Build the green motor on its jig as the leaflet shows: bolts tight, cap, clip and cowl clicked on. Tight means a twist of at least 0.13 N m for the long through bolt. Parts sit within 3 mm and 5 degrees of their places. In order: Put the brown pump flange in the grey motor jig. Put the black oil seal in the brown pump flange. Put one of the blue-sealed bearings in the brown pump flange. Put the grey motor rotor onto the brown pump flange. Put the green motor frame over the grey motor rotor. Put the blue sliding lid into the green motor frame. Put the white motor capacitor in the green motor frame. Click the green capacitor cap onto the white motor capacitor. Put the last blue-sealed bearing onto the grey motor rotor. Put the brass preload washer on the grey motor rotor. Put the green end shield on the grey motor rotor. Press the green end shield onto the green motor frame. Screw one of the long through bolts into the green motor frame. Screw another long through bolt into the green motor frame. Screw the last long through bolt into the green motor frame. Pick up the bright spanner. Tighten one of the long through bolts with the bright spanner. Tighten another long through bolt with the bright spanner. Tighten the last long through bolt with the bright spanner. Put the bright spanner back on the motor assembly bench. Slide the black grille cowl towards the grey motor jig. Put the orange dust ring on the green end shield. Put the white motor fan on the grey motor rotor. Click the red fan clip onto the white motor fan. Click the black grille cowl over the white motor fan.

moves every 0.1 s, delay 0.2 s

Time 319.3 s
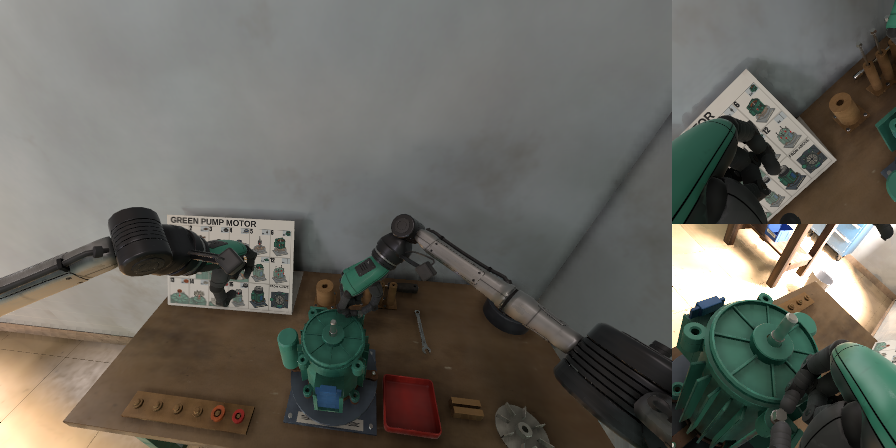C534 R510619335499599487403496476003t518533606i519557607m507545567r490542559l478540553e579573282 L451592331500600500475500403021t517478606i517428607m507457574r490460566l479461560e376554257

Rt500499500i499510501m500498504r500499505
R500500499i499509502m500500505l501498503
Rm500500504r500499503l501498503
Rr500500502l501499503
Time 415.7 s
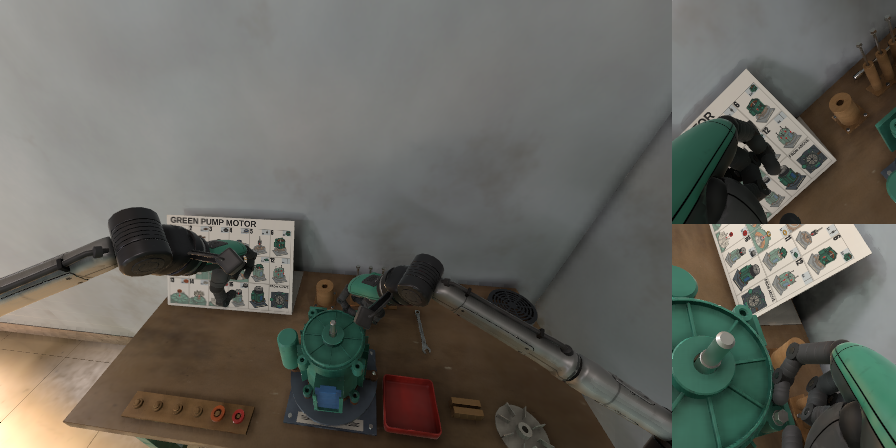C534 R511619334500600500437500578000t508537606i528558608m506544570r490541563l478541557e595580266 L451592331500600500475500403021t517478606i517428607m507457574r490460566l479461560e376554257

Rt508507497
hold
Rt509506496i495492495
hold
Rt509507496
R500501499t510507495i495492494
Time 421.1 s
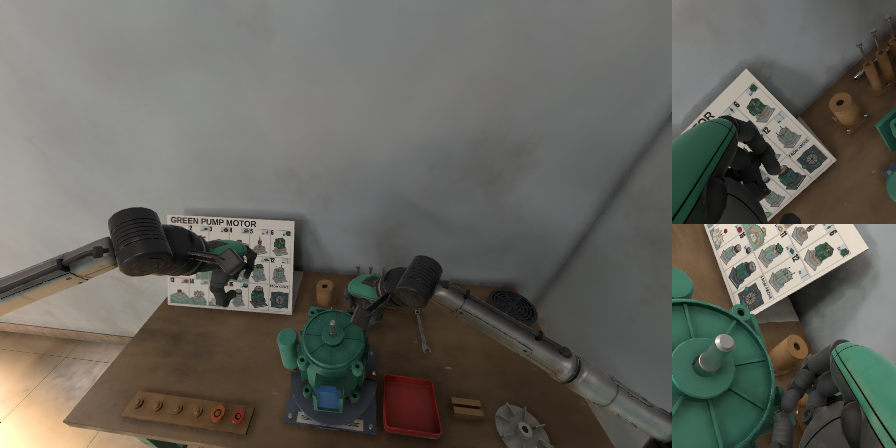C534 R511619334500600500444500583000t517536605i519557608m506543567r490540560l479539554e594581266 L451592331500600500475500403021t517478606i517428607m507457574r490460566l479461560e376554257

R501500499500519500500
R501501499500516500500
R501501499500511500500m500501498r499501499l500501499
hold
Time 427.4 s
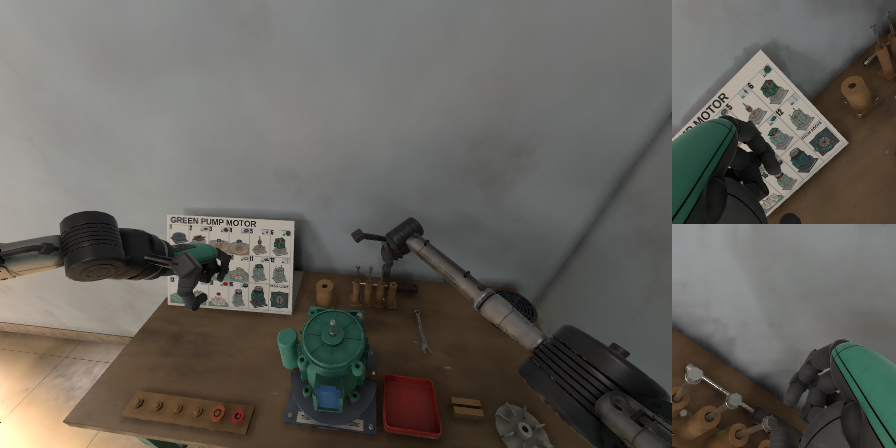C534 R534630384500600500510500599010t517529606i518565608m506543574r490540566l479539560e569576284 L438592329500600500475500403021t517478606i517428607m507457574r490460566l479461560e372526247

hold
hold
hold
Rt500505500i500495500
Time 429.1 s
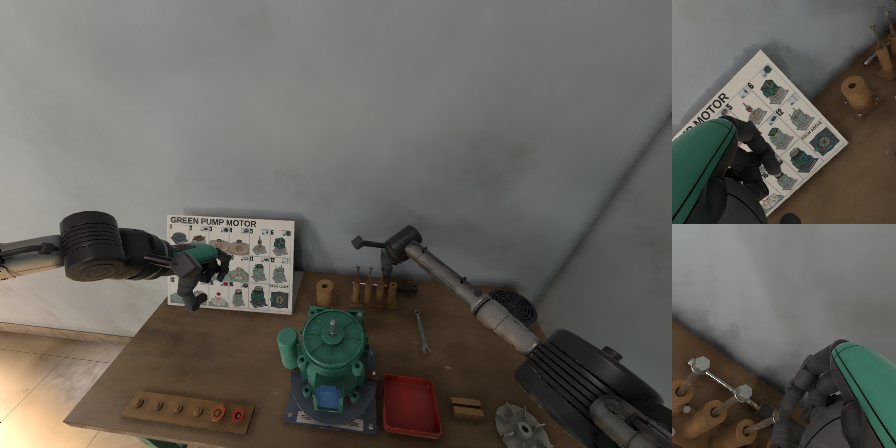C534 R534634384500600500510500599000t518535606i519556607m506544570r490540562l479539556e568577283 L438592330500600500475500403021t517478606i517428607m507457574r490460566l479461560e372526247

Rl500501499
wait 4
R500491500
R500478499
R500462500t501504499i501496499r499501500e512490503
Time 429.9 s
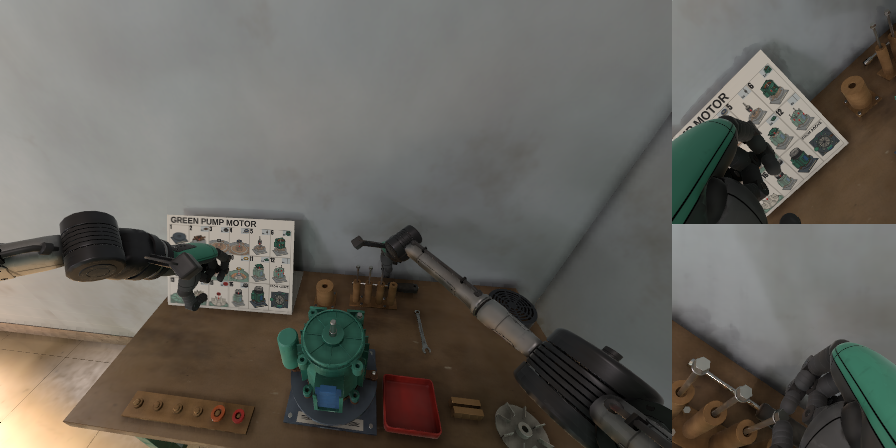C534 R534634384500600500510500599000t517535606i519556607m507544567r491541560l479541554e569577283 L438592330500600500475500403021t517478606i517428607m507457574r490460566l479461560e372526247

R500453498t501504498i501495498m500501499r499501499e513487505
R496448493500498500500t501505498i501494498m500501498r500501498l500500499e513487504
R491447487500496500500t501506497i501494497m500501497r500501498l500501498
R485451479500493500500t501507497i501494497r500501498
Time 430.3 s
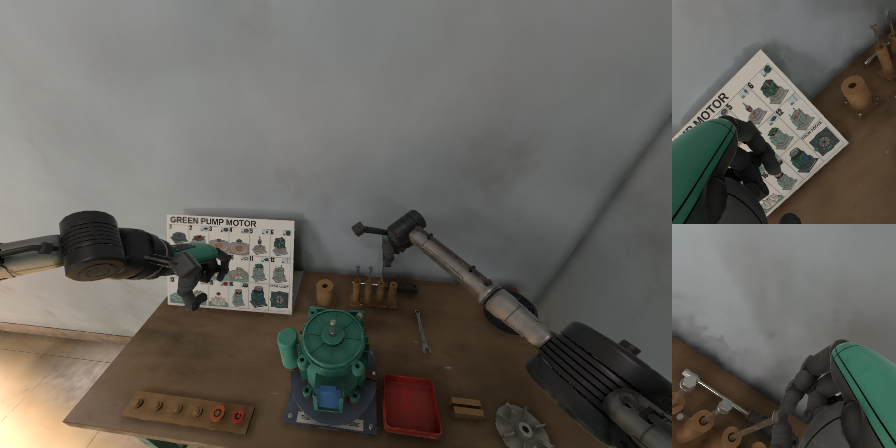C534 R534621384500600500510500599000t517535606i519555608m507544567r490541560l479541554e572574284 L438592329500600500475500403021t517478606i517428607m507457574r490460566l479461560e372526247

R480457472499491500500i501494497m500500498r500501498
R477463466499489500500t500504499i501495498
R475466464499489500500i501496498m500500501r500500501l500499501
R474468463499489500500
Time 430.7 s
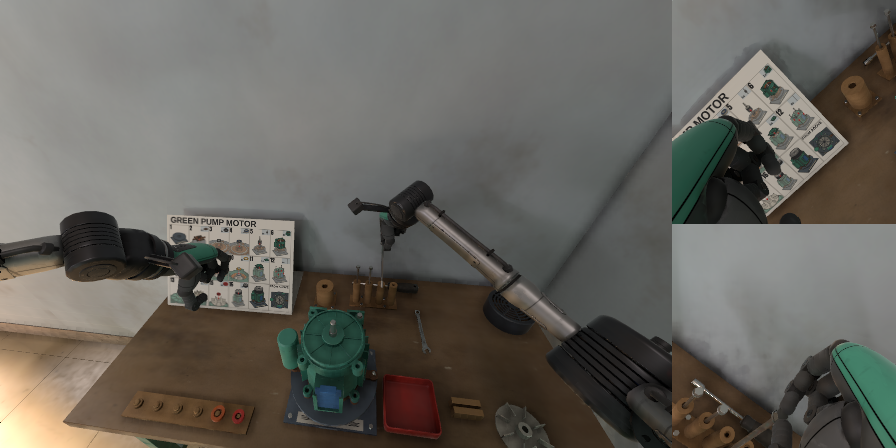C534 R527600375500600501500499600000t518535606i519555608m507545564r490543557l478542552e579571284 L438593329500600500475500403021t517478606i517428607m507457574r490460566l479461560e372526247

R473467462499488500500t500504498m500499503r500499502l501499502
R473467462499488499500
R474467463499488499500e500491505
R473467463499488500500
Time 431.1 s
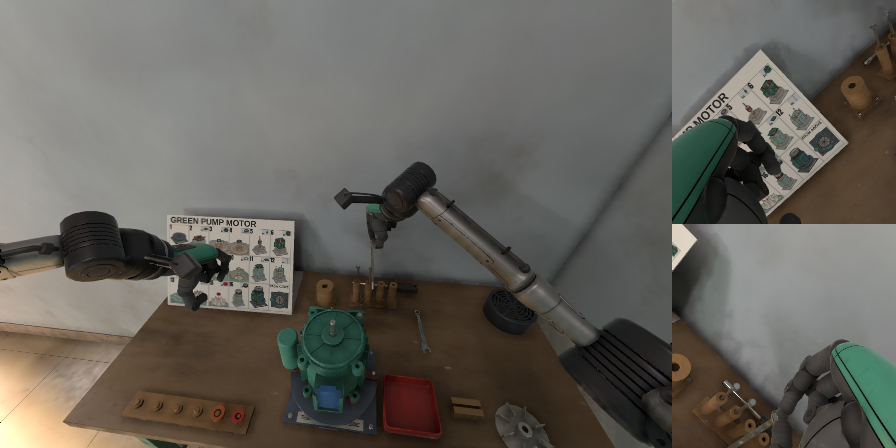C534 R517587360500600501485499599000t518535607i519555608m507544566r490542559l479540553e580571283 L438592329500600500475500403021t517478606i517428607m507457574r490460566l479461560e372526247

R474466463499488500500
R473467462499488500500
R473466463499488500500
R473467463499488500500
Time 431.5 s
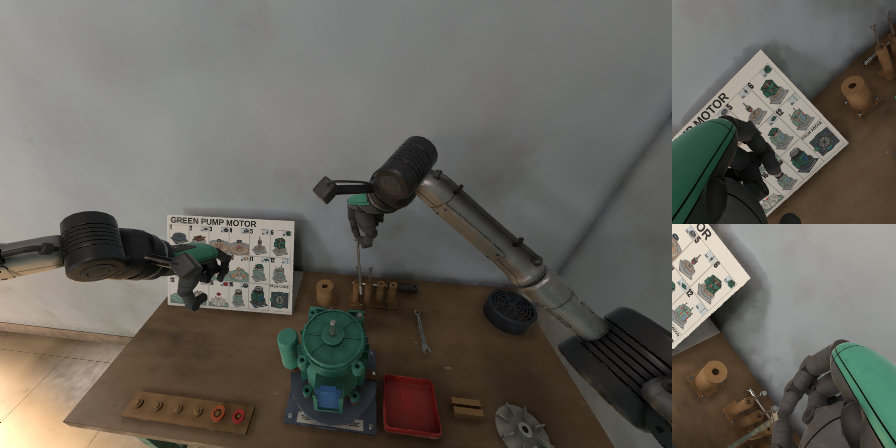C534 R508575347500600501471499596000t517535606i519555608m507544567r490542559l479540554e579568285 L438593330500600500475500403021t517478606i517428607m507457574r490460566l479461560e372526247

R473466463499488500500e488480513
R473466463499489500500e495467514
R473467463499489500500e500457514 L500499500
R473470461499488500500e501453511
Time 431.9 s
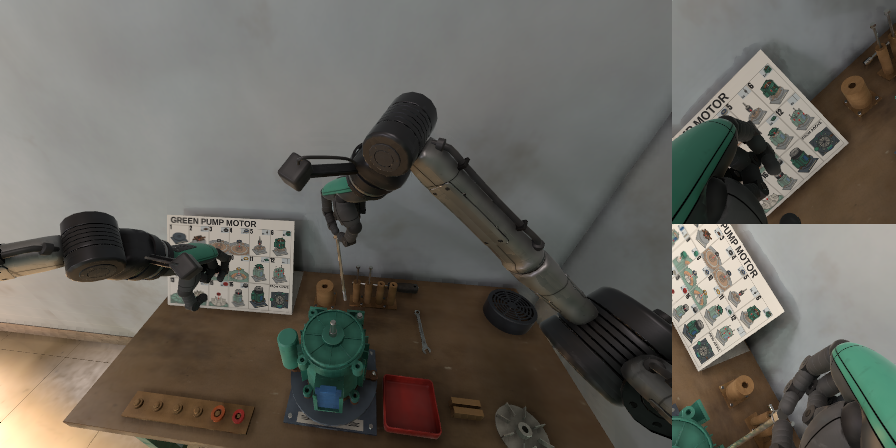C534 R498562332500600501456499590000t517535606i519555608m507544567r490542559l479540554e574563289 L438593329500600500475500403021t517478606i517428607m507457574r490460566l479461560e372526247

R473478461499488500500e498462508
R477502469499490501500
R483529478499493501500t501503499i500495497r500500501
R492547489
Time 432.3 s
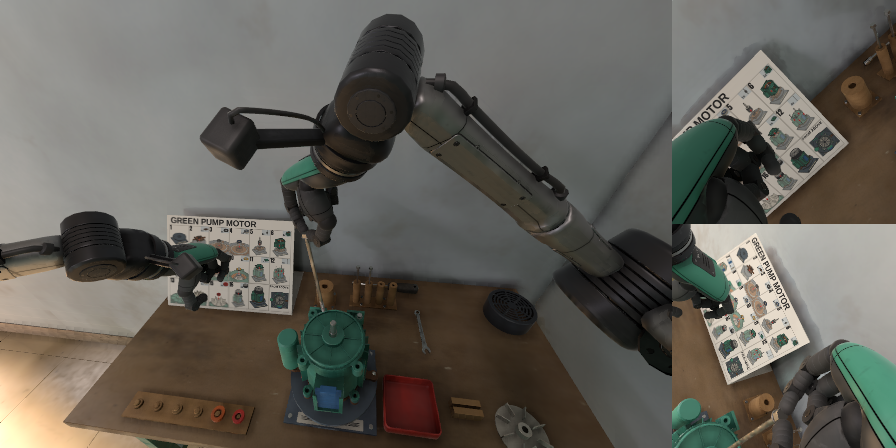C534 R486550315501600501441500580000t517536606i519555608m507544567r490542559l479540554e573545294 L438593330500600500475500403021t517478606i517428607m507457574r490460566l479461560e372526247

R498550497
R500546501t501502499i501497497r500500499
R500540500t500502499
R500531500t500503499i501496497
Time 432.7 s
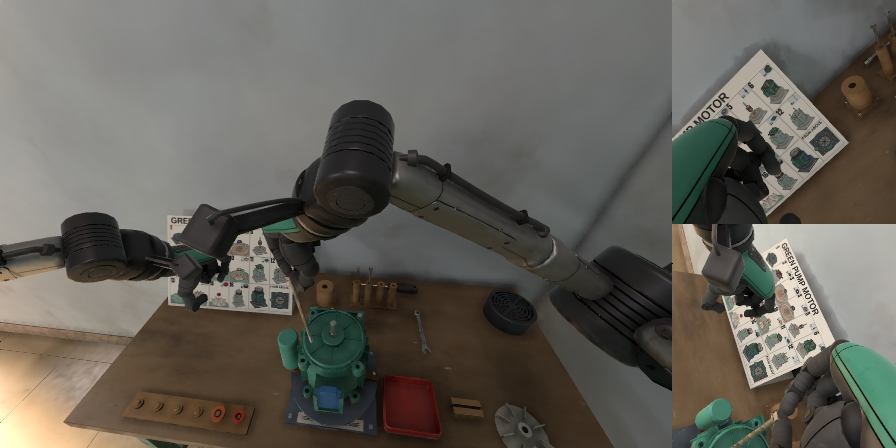C534 R483568311500600500437500578000t518535606i519554608m507544567r490542560l479540554e576556291 L438593330500600500475500403021t517478606i517428607m507457574r490460566l479461560e372526247

R500524500t500502499i500497498
R500513500
R500505500
Rr499500500
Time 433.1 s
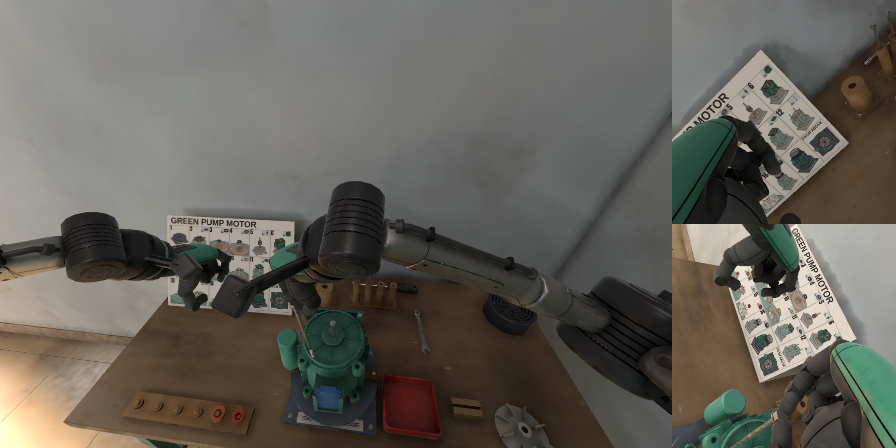C534 R483580311500600500437500578000t518535606i519555608m507544567r490542559l479540554e578561289 L438593330500600500475500403021t517478606i517428607m507457574r490460566l479461560e372526247

hold
hold
R499496500500500504500
R499494500501500507500
R499495500501500509500
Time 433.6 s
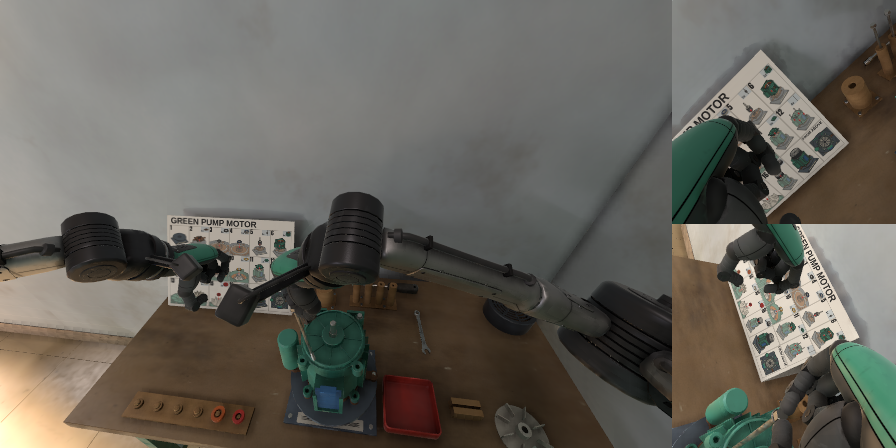C534 R482580311500600500437500578000t518535606i519555608m507544567r490541559l479540554e579562288 L438593330500600500475500403021t517478606i517428607m507457574r490460566l479461560e372526247

R499498499500500508500
R500499499500500505500
hold
hold
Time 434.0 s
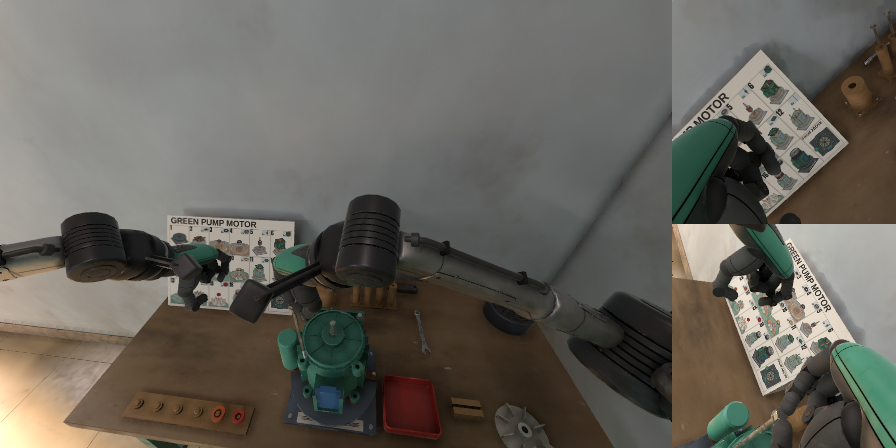C534 R481579311489599500438493578000t518535606i519555608m507544567r490541559l479540554e582564286 L438593330500600500475500403021t517478606i517428607m507457574r490460566l479461560e372526247

hold
R500501500
R500504501499500500500
R500506501
R500506501499500501500
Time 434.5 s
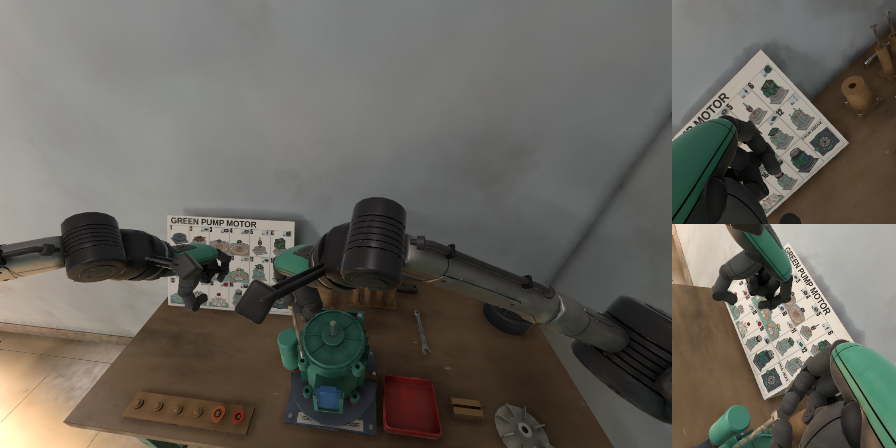C534 R481579311488599501438492578000t518535606i519555608m507544567r490541559l479540554e582565286 L438593330500600500475500403021t517478606i517428607m507457574r490460566l479461560e372526247

R500505501
R500505501
R500506501
R500506501499500500500
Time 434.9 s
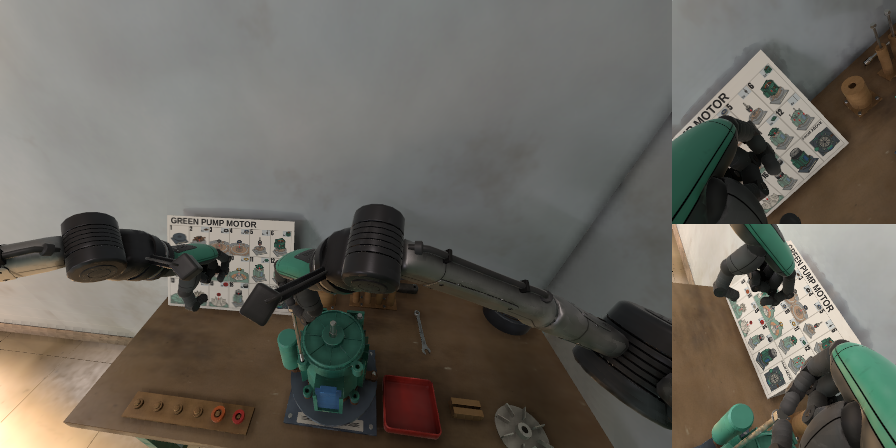C534 R481581311487599499438492578000t518535606i519555608m507544567r490541559l479540554e583566285 L438593330500600500475500403021t517478606i517428607m507457574r490460566l479461560e372526247

R500506500
R500506500
R500506500
R500506500
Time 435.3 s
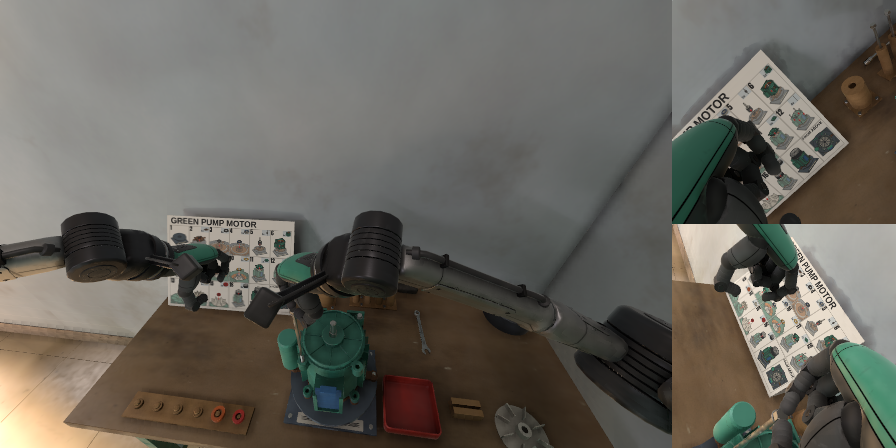C534 R481584311487599499438493578000t518535606i519555608m507544567r490541559l479540554e583567284 L438593330500600500475500403021t517478606i517428607m507457574r490460566l479461560e372526247

R500505500
R500505500e503500500
R500506500
R500506500
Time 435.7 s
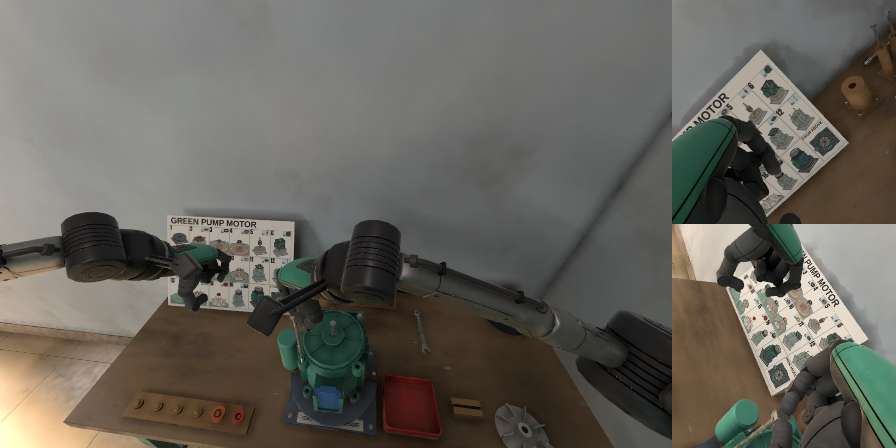C534 R481586311487599499438493578000t518535606i519555608m507544567r490541559l479540554e584568283 L438593330500600500475500403021t517478606i517428607m507457574r490460566l479461560e372526247

R500503500
hold
hold
R500515500
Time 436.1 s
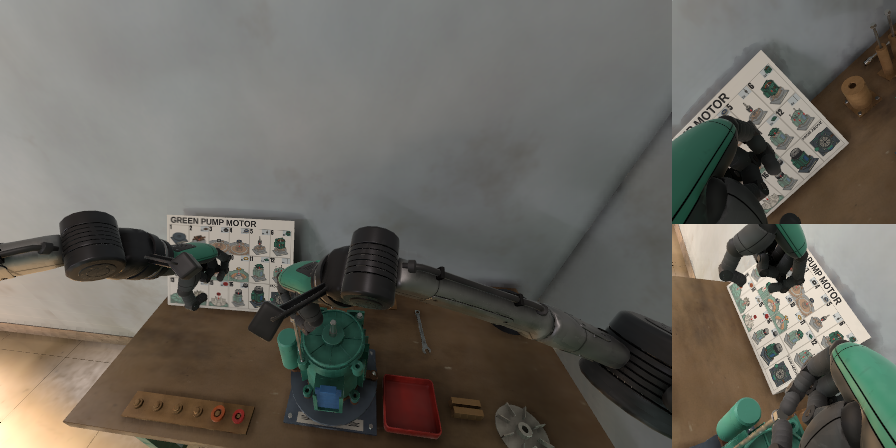C534 R481588311487599499438493578000t518535606i519555608m507544567r490541559l479540554e584568283 L438592330500600500475500403021t517478606i517428607m507457574r490460566l479461560e372526247

R500532500
R500542500t500502500i501496498
R500541500500500501500
R500537500
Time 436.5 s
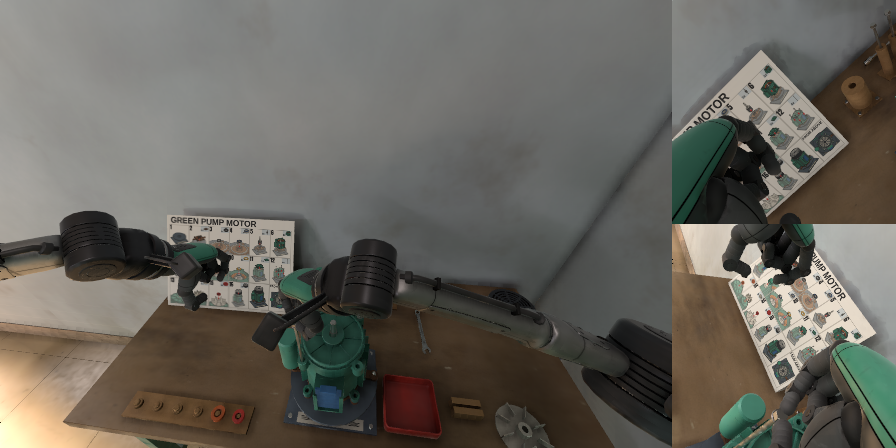C534 R481596311487599498438493578000t518535606i519555608m507544567r490541559l479540554e585572280 L438592330500600500475500403021t517478606i517428607m507457574r490460566l479461560e372526247

R501530500
R500516500
R500506500
hold
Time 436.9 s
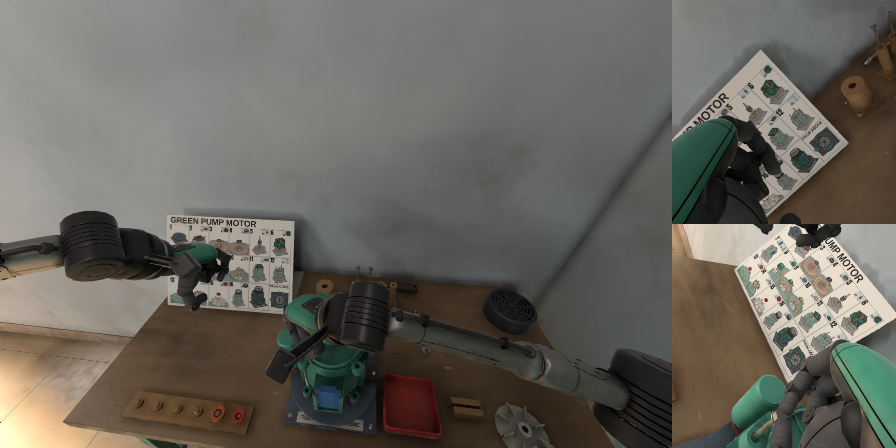C534 R481610311487599498437493578000t518535606i519554608m507544567r490541559l479540554e586577276 L438592330500600500475500403021t517478606i517428607m507457574r490460566l479461560e372526247

hold
hold
R500499501499500502500
R501499501498500503500
R501500501
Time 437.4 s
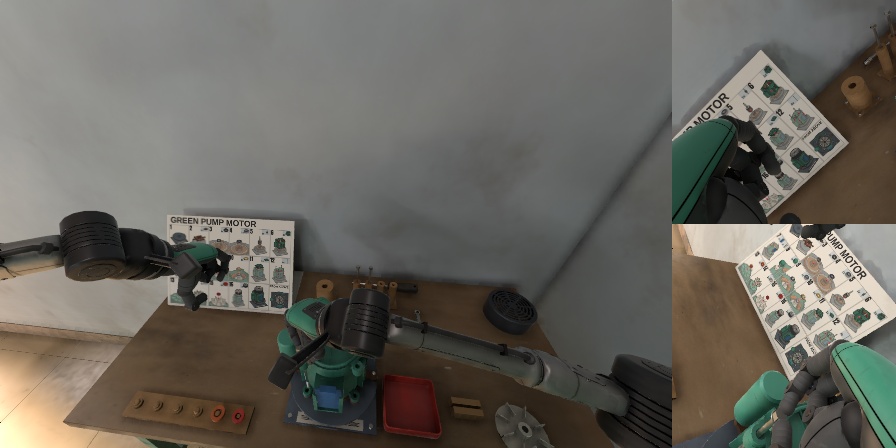C534 R481610311486599498437493578000t518535606i519554608m507544567r490541559l479540554e586577275 L438592330500600500475500403021t517478606i517428607m507457574r490460566l479461560e372526247

R501500501499500501500
R500500500
hold
hold
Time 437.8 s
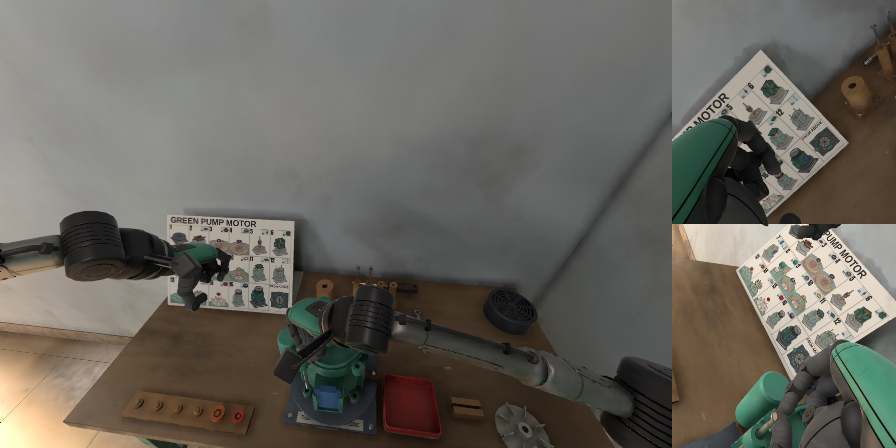C534 R482610312484599496438493578000t518535606i519554608m507544567r490541559l479540554e587577275 L438592330500600500475500403021t517478606i517428607m507457574r490460566l479461560e372526247

R500501500
R500503500
R500505500501500500500
R500506499
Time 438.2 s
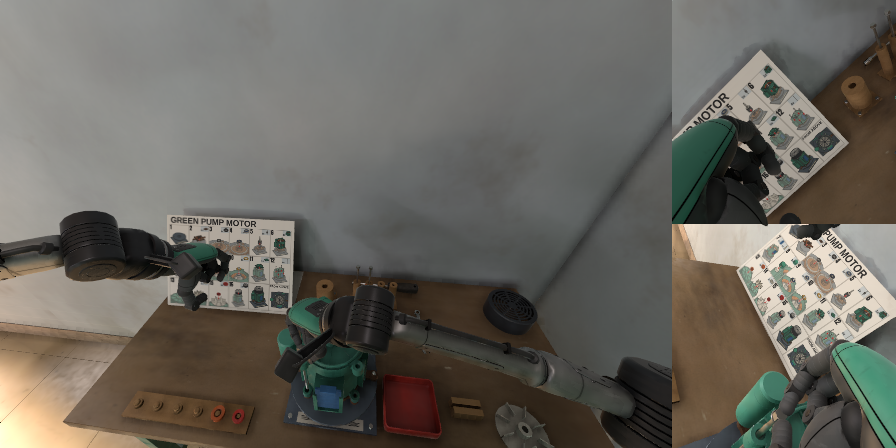C534 R482611312484599496438493578000t518535606i519554608m507544567r490541559l479540554e587577275 L438592330500600500475500403021t517478606i517428607m507457574r490460566l479461560e372526247

R500506499
R500506499501500501500
R500506500
R500506500
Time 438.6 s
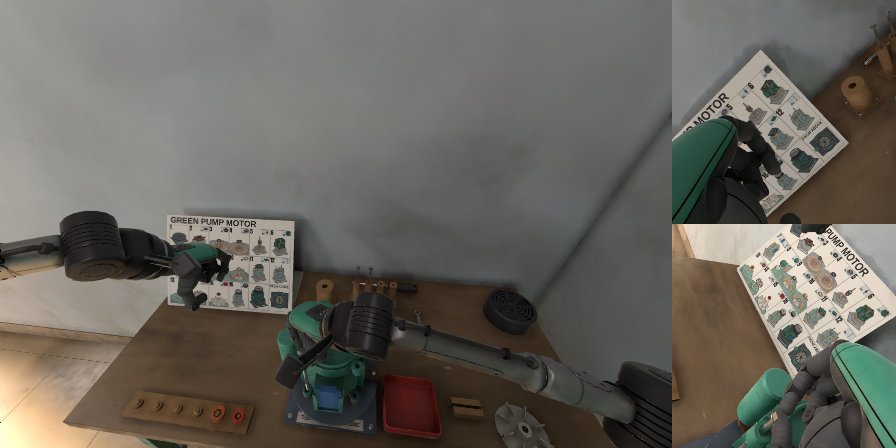C534 R482613311484599497438492578000t518535606i519554608m507544567r490541559l479540554e588579274 L438592330500600500475500403021t517478606i517428607m507457574r490460566l479461560e372526247

R500506500
R499506500
R499506500e500499501
R499506500
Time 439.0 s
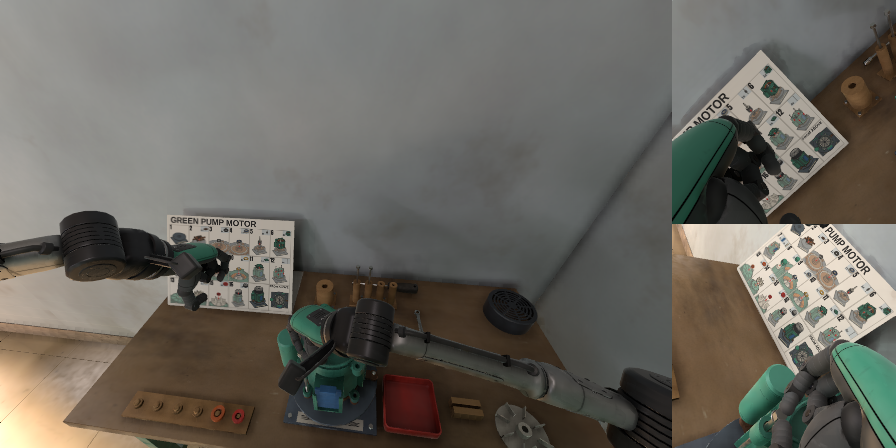C534 R482616311483599498438491578000t518535606i519554608m507544567r490541559l479540554e588580273 L438592330500600500475500403021t517478606i517428607m507457574r490460566l479461560e372526247

R500498500t500503499e499501499
hold
Rm500500499l500501499
Ri501496497r500501499
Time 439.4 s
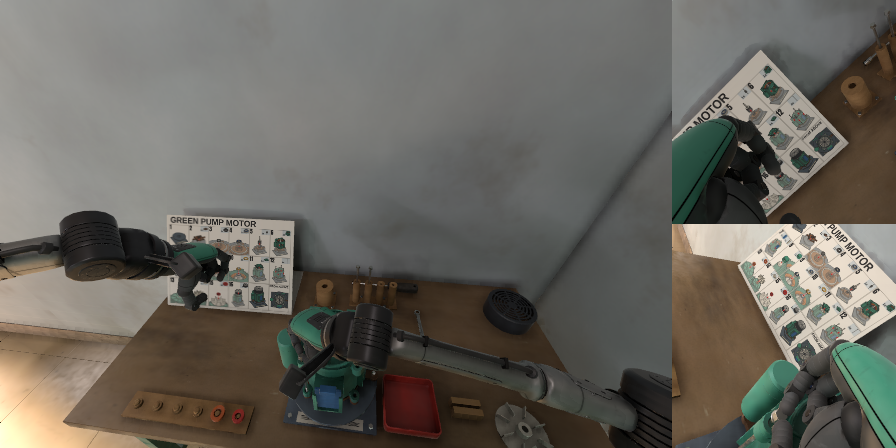C534 R482616311483599498438491578000t517535606i519554608m507544567r490541559l479540554e588580272 L438592330500600500475500403021t517478606i517428607m507457574r490460566l479461560e372526247

hold
hold
R499501500t500502499i500497497
R499503500501500500500m500500501r500500501
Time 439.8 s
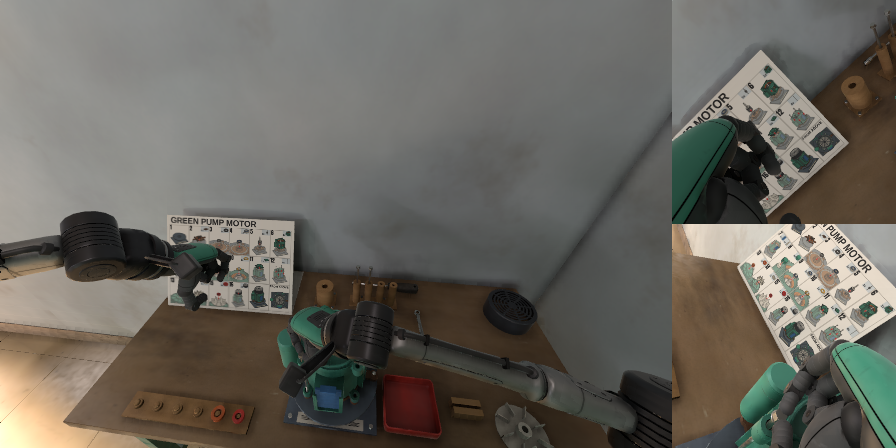C534 R482616311483599498438491578000t517535606i519554608m507544566r490542558l478541553e588580272 L438593330500600500475500403021t517478606i517428607m507457574r490460566l479461560e372526247

R499505500l501499501
R500506500t501503500i501496498
R500507500i501496497m500501499r500500499l501500500
R499506500l500500499
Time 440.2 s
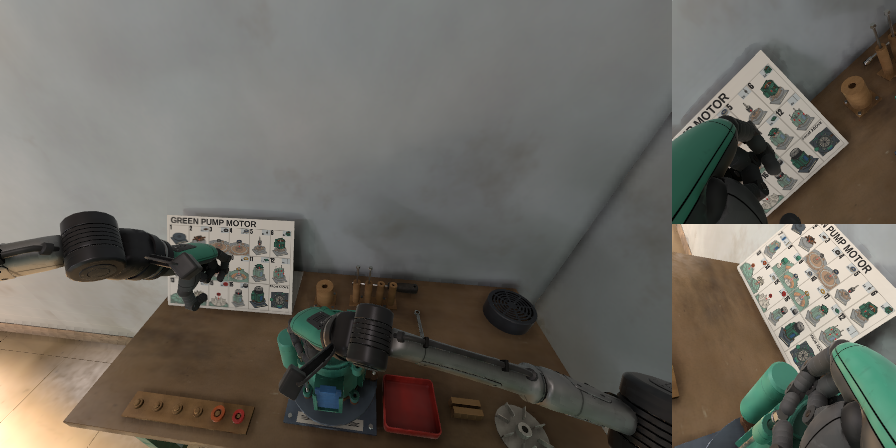C534 R482617311483599499438490578000t517535606i519554608m507544566r490542559l479541554e588580272 L438592330500600500475500403021t517478606i517428607m507457574r490460566l479461560e372526247

Ri501496497
R500500500
R499500500
Rt501503499i501495497l500501500
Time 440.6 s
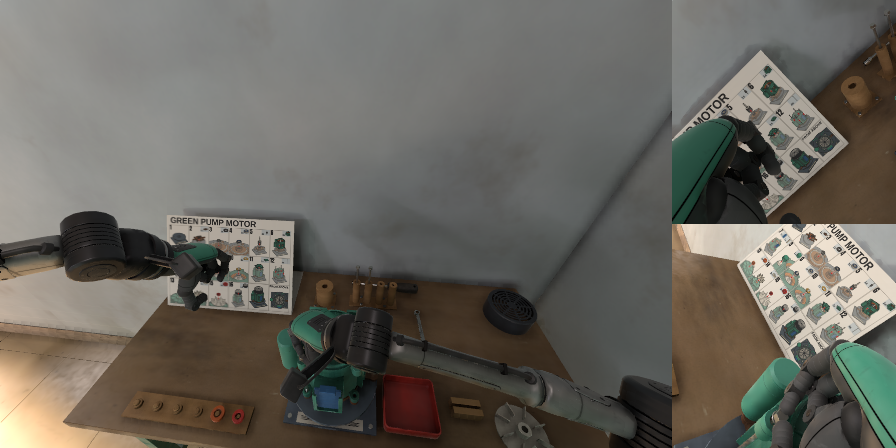C534 R482619311483599499438490578000t517535606i519554608m507545565r490542558l478540553e588581271 L438592330500600500475500403021t517478606i517428607m507457574r490460566l479461560e372526247

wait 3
Rt500503500i500497498
Rt500501500i500499499
Rt500499500i500501500
Rt500498500i500502500
Rt500497500i500503500
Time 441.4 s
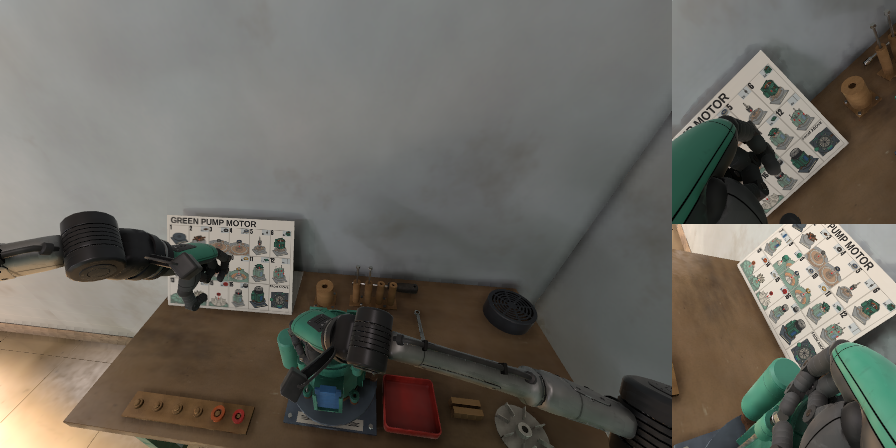C534 R482619312483599499438490578000t517534606i519554608m507545565r490542558l478541553e588581272 L438592330500600500475500403021t517478606i517428607m507457574r490460566l479461560e372526247

R499499499t500497500i500503500
Rt500494500i499508500m500500502r500499502l500499501
Rt500496500m500499505r500500503l501499504
R500500500t501499500m500500506r500500504l500500503
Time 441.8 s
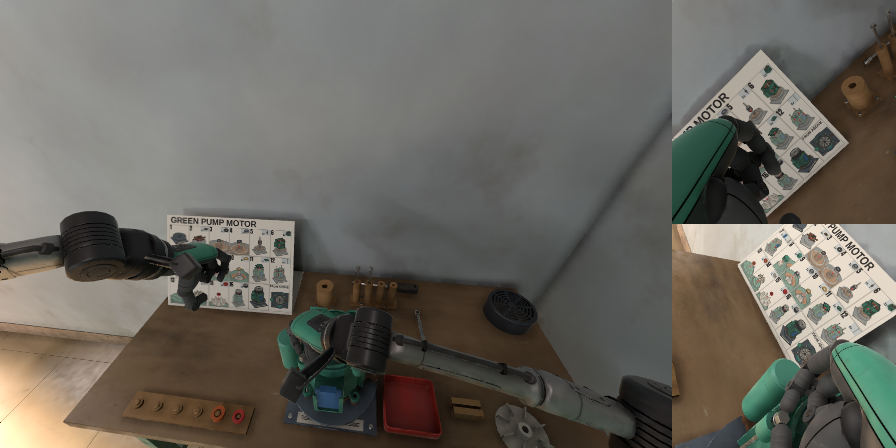C534 R482619311483599499438490578007t517530606i519559608m507545566r490542559l478541553e588581271 L438593330500600500475500403021t517478606i517428607m507457574r490460566l479461560e372526247

Rm500499505r500500503l500500503
Rt500501500m500500504
Rr500500502
R500500500500500499500r500500502l500500501
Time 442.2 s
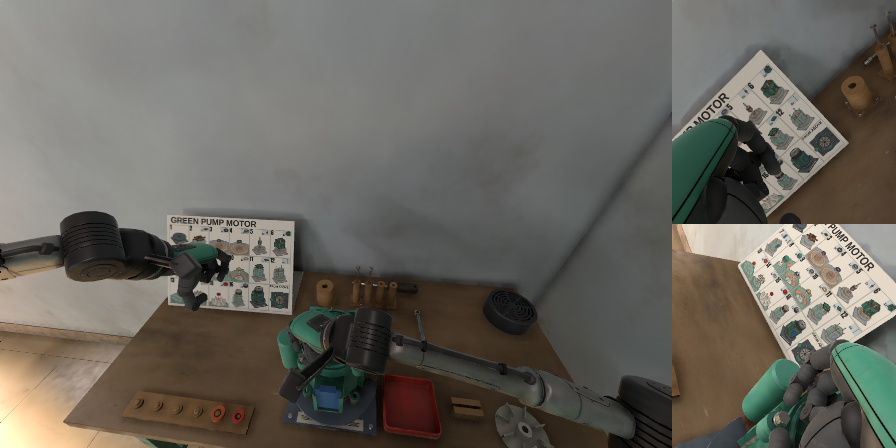C534 R481619311483599499438490578010t518529606i518564608m507543573r490542563l478540557e588581271 L438592330500600500475500403021t517478606i517428607m507457574r490460566l479461560e372526247

R500500499500500496500
R500500498501500493500r500499501
R499500498501500491500r500499501
R499500498501500491500l501499501
